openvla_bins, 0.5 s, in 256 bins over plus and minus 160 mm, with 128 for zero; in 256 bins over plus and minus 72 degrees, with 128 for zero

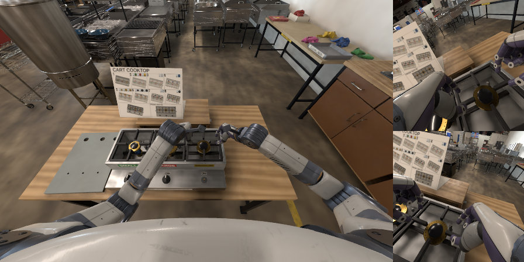R 106 39 667, -45 55 71, 0 -79 61, 17, tips 15 24 124, 15 69 125, 6 43 75, -10 40 66, -21 39 60. L -27 38 665, 23 60 77, 1 79 -62, 18, tips 15 -24 124, 15 -69 125, 6 -44 75, -10 -40 66, -22 -39 60. Base. Head 0 52. Camera 1524, 0 -62 -79

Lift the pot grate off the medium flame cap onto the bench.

127 138 141 128 128 128 45 128 128 128 128 128 128 128 128 128 128 128 128 128 128 128 127 138 142 128 128 128 47 128 128 128 128 128 128 128 128 128 128 128 128 128 128 128 128 128 128 128 128
